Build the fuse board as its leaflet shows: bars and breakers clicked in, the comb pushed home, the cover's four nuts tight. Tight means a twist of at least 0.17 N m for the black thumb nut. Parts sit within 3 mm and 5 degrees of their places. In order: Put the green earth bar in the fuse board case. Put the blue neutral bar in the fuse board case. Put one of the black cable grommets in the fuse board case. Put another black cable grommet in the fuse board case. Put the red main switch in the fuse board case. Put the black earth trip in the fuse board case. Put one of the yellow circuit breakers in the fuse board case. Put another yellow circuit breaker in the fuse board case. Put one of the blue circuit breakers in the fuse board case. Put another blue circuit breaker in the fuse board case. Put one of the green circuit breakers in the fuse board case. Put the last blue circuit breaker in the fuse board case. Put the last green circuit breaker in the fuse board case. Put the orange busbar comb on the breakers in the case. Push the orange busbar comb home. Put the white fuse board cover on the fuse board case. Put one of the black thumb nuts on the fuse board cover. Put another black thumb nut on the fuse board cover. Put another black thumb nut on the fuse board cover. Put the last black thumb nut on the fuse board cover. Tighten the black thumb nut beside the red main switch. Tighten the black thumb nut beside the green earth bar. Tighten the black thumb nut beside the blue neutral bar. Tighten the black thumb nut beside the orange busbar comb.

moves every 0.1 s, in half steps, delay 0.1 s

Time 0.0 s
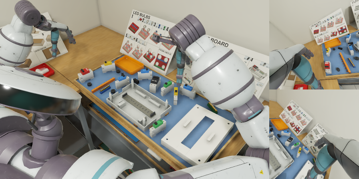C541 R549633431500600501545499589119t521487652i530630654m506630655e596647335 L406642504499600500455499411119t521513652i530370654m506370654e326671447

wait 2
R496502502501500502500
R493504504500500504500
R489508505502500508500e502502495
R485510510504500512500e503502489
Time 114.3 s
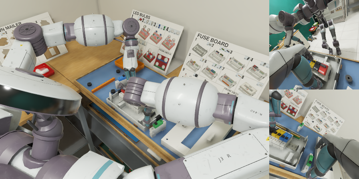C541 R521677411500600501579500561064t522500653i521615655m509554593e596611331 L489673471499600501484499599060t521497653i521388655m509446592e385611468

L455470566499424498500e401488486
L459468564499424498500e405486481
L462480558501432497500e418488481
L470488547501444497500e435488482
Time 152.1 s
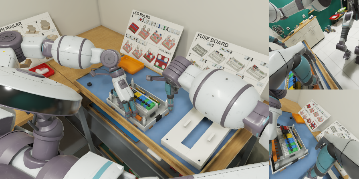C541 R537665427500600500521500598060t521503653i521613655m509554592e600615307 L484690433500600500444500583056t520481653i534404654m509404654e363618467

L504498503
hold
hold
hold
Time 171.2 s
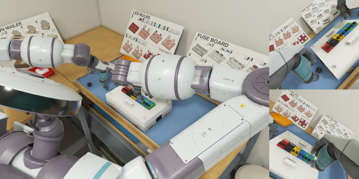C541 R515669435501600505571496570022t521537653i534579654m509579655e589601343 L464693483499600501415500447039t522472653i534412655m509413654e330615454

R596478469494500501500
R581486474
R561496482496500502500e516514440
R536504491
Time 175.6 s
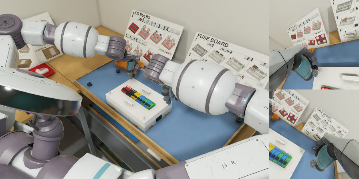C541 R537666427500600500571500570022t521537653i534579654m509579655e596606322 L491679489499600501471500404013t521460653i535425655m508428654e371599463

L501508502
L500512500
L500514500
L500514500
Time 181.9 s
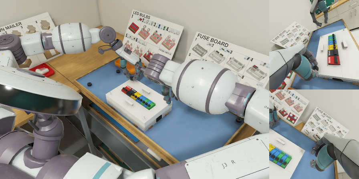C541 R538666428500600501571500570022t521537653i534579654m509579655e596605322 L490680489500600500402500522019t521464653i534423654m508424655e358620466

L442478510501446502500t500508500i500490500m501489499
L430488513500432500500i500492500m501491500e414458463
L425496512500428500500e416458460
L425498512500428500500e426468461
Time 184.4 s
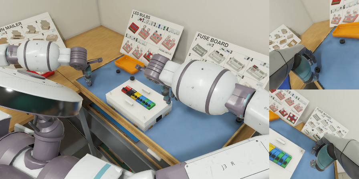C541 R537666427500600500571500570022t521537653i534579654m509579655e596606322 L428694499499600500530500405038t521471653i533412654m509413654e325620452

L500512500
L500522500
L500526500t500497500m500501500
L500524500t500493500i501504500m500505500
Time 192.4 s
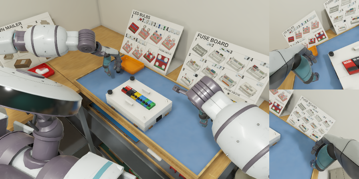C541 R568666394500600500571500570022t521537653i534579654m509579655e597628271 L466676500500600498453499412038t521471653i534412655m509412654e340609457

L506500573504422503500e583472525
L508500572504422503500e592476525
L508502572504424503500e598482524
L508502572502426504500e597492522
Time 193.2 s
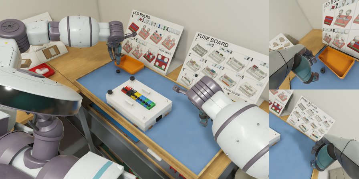C541 R568666394500600500571500570022t521537653i534579654m509579655e597628271 L468680527499600499550499413038t521471653i534412655m509412654e374606466

L501564511501488502500e522528509
L499562503e510524506
L499548498
L499530498
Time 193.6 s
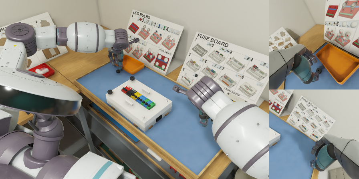C541 R568666394500600500571500570022t521537653i534579654m509579655e597628271 L468691529499600499554500416038t521471653i534412655m509412654e378610467

L502514499
L500506500
hold
hold
L500506500
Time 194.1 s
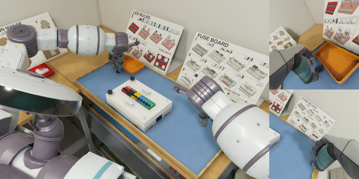C541 R568666394500600501571500570022t521537653i534579654m509579655e597628271 L468694529499600499554500416038t521471653i534412655m509412654e378612468

L501514502
L501522502
L501526502t500499500i500502500m500502500
L500524500t500496500i500506500m500505500
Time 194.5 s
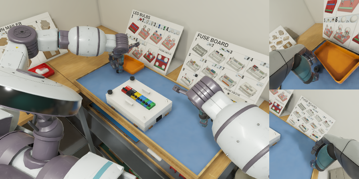C541 R568666394500600500571500570022t521537653i534579654m509579655e597628271 L468697529499600499554500416038t521471653i534412655m509412654e378614468

L500518500t500492500i500509500m500508500
L500510500t500490500i500510500m500510500
Lt500490500i500508500m500511500
Lt500490500i500506500m500505500
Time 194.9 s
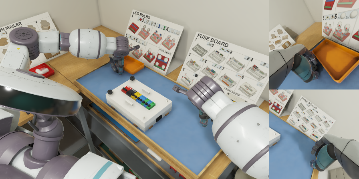C541 R568666394500600501571500570022t521537653i534579654m509579655e597628271 L468700529499600499554500416022t521465653i534423655m509422655e379616468

Lt500499500m500501500
Lt501493497i499504498m499503498
Lt502486495i499506497m499506497
Lt502480494i498507497m499508496
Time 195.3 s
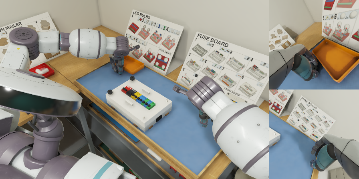C541 R568666394500600501571500570022t521537653i534579654m509579655e597628271 L468700529499600499554500416017t521464653i534426654m509425654e379616468

Lt502482495
L498502501i499508498
L498494501i499508498
L498480501
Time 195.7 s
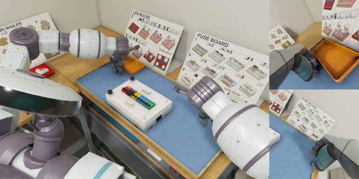C541 R568666394500600501571500570022t521537653i534579654m509579655e597628271 L468700529499600499554500416015t521461653i534426654m509426654e378616468

L498460501e497474495
L500444500e496466493
L501434497500502500500e492470493
L502434495e494468492
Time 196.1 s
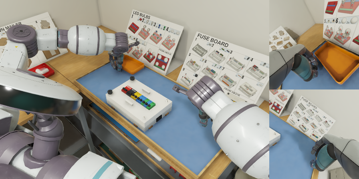C541 R568666394500600500571500570022t521537653i534579654m509579655e597628271 L468693529499600500554500416015t521461653i534426655m509426654e378612468

R500500500 L507446478500504500500
L516454456500510500500
L523472427500516500500
L530484406500520500500
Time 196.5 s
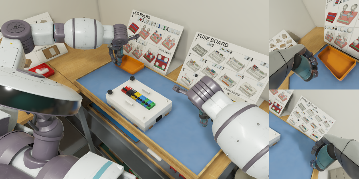C541 R568666394500600500571500570022t521537653i534579654m509579655e597628271 L470681524499600500550500414015t521461653i534426655m509426654e376606466

L535494392498524501500e497482495
L537498389498526501500e506480495
L539496388498526501500e509482495
L538498386498524501500e513488498
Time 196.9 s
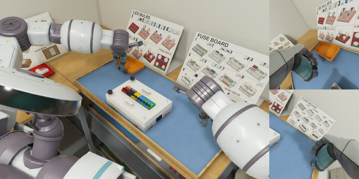C541 R568666394500600500571500570022t521537653i534579654m509579655e597628271 L478678500499600501533501406015t521461653i534426655m509426654e375601465

L538498386498524501500e521486498
L539498388498524501500e526484498
L539498388497526499500e532486497
L538498386497526499500e537488497
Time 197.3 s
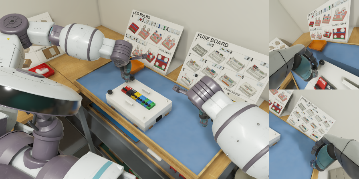C541 R568666394500600500571500570022t521537653i534579654m509579655e597628271 L486677476499600501515501401015t521461653i534426655m509426654e381598464

L538496386498526501500e541484497
L538496386498524501500e550488497
L539496388498524501500e555484494
L537500389498524501500e559484492
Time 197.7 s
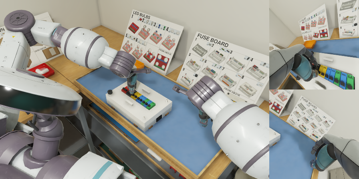C541 R568666394500600500571500570022t521537653i534579654m509579655e597628271 L494676451499600501497501400015t521461653i534426655m509426654e391595463

L539498388497526499500e563486490
L538498390497526499500t500484495m500507498e564490489
L533502402498522501500e564494489
L526510419498518501500e557496489
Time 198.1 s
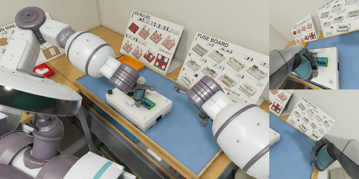C541 R568666394500600500571500570022t521537653i534579654m509579655e597628271 L503676428499600501478501402015t520461653i534426655m509425654e406592461

L516514449
L510512475497506499500
L503508492
hold
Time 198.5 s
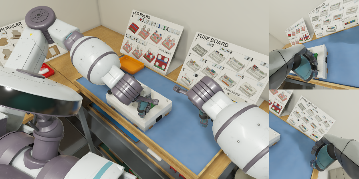C541 R568666394500600500571500570022t521537653i534579654m509579655e597628271 L506678418499600501471500404015t520461652i534426655m509425655e411592460

L500500500
Lt503485496i498509497m500509496
hold
hold
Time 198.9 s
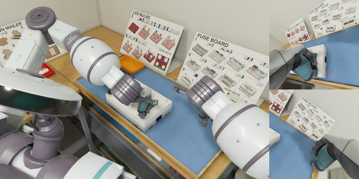C541 R568666394500600500571500570022t521537653i534579654m509579655e597628271 L506678418499600500471500404015t520461653i534426655m509425655e411593460

L500502500
L500504500
L502506499
L502508499
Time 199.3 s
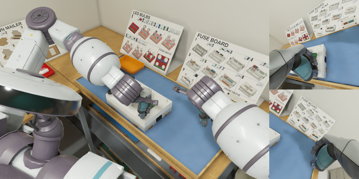C541 R568666394500600500571500570022t521537653i534579654m509579655e597628271 L506679418499600500471500404015t520461653i534426655m510425654e411593460

L500512500
L498514501
L500514500
L500510500
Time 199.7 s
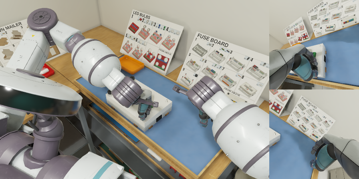C541 R568666394500600500571500570022t521537653i534579654m509579655e597628271 L506681418499600500471500404015t520461653i534426655m510425654e412595460

L500506500
hold
hold
hold
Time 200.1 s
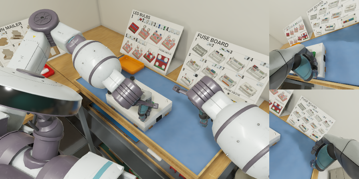C541 R568666394500600500571500570022t521537653i534579654m509579655e597628271 L506683418499600500471500404015t520461653i534426655m510425654e413595460

L500504500
L499508503500508500500
L499504503500542500500e452506511
L499500503500580500500e405510520
L497500504500598500500
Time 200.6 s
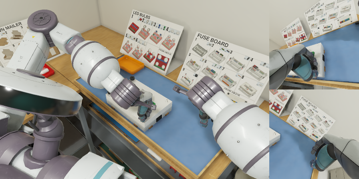C541 R568666394500600501571500570022t521537653i534579654m509579655e597628271 L506683418499600500452500412015t521462653i534427654m509426654e403596463

L498500505499598498500e381528518
L500500504499592498500
L500500504499586498500m499506497
L500502504497578499500e436522506
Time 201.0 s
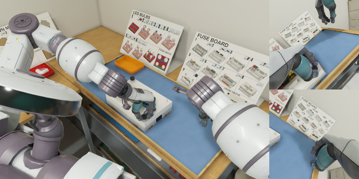C541 R568666394500600501571500570022t521537653i534579654m509579655e597628271 L506683418498600502407499464015t522462653i534427654m509427654e383602465

L498502505497572499500
L500504504497566499500
L499504503497562499500e485524506
L499504503497542499500
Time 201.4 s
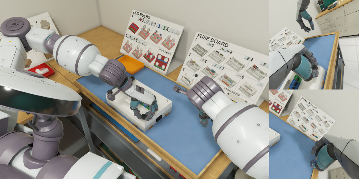C541 R568666394500600501571500570022t521537653i534579654m509579655e597628271 L506684418499600502401499515014t522461653i534426655m509427653e378605466

hold
hold
L499504503500500500500t499484495m500506498
R501500502t500499500i500502500m500501500 Lt499486496i499508497m500505498
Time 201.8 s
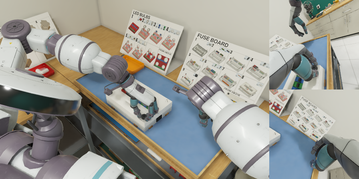C541 R568666394500600501571500570022t521537653i534579654m509579655e597628271 L506684418500600501404500527014t522461653i534426655m509426653e377606466

R511504508500492500500t500495500i500505500m500505500 Lt500494499i499503499m500502499
R524510517499480498500t500492500i500508500m500508500 Lt501500500i500499500m500500499
R547522530501460497500 Lt501501500m500500499
R568530544505442497500 Lt500501500
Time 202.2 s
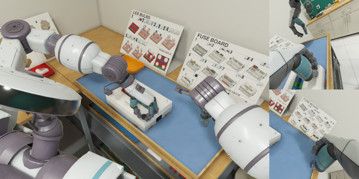C541 R570667396501600500566500575032t521532653i534584654m509584655e597628270 L506684418500600501404500527016t522462653i534425655m509425654e377606466

R578534547506434499500 L501494502t500501500i499500500m500499500
R581534548508434498500 L499480503t500502500i499498500m500498501e495486496
R578532547509436500500 L497470511t500506500i499493500m500493501e488484495
R572530544509440500500 L491462522t500506500i500491499m500492501e479490495
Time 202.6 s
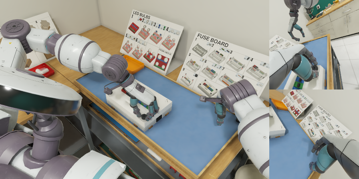C541 R588674407502600503521496598038t521529653i534587654m509587655e596632267 L506681419500600501404500527021t522464653i533422655m509423654e376605466

R567528542507444501500 L487460531t499503500i500493500e472492494
R567530542507446501500 L482466543i500498500e461498495
R569530543507444501500 L477476561e453510497
R569530543507444501500 L472480573e453518497
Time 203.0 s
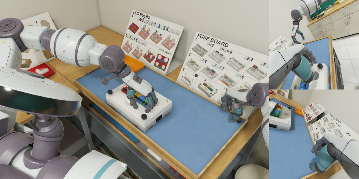C541 R600679415500600507484493598038t521529653i534587654m509587655e598632274 L503674425500600501404500527033t522469653i533415655m509416655e371604465

R567534542505446502500 L466484587498500501500e446522496
R564538541505446502500 L460484602e445526494
R548534532503458501500 L456484610e447526493
R528526519502476499500 L456482612e452526493
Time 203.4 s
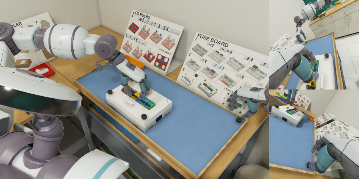C541 R616687425494599511443487581038t521529653i534587654m509587655e602634297 L495670446500600500404500527033t521469653i533415655m509416655e356610463

R511512508 L456480610e461520493
L455482609e470520495
R500498500500500500500 L456480610e475514495
L456486610e485510497
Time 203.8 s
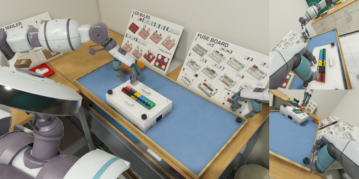C541 R618690427493599511438487577038t521529653i534587654m509587655e602635299 L485666470500600500404500527033t521469653i533415655m509416655e349615462

L462490601e493508499
L468496586e493510499
L478502558e501508502
R499500498 L487510531e501508502
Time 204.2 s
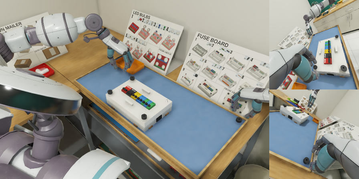C541 R618690427493599511437487577038t521529653i534587654m509587655e602635300 L477664488500600500404500527033t521469653i533415655m509416655e348616462

L497508513500500500500e497502499
Le500500500
hold
hold
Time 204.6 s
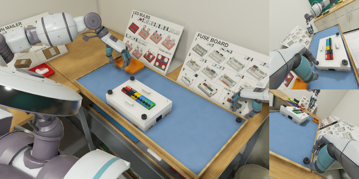C541 R618690427493599511437487577038t521529653i534587654m509587655e602635299 L475666493500600500404500527032t521469653i533415655m509416655e348618462

R500506500
R500512500
R498520501
R498524501e501498506
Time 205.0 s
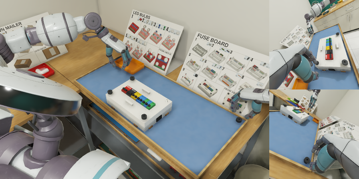C541 R618691427493599511437487577038t521529653i534587654m509587655e602635300 L475666493500600500404500527032t521469653i533415655m509416655e348618462

R498522501e501496506
R498514501e500500500
R492510502e501504502
R486510503e500506496
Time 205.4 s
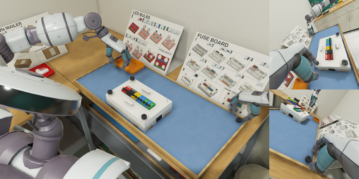C541 R618695427493599511438487577038t520529653i534587654m509587655e602635300 L475666492500600500404500527032t521469653i533415655m509416655e348617462

R482512505500500500500e500506496
R479514504t504503500e500502496
R476516506t506505500
R475518504t508508500
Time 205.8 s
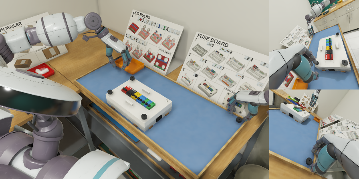C541 R614695428495599510437489577042t519525653i534587654m509587655e602635300 L476666492500600500404500527032t521469653i533415655m509416655e348617462

R479506504t502502500
R479502502t499500500
R481502503t499499500
R486504503
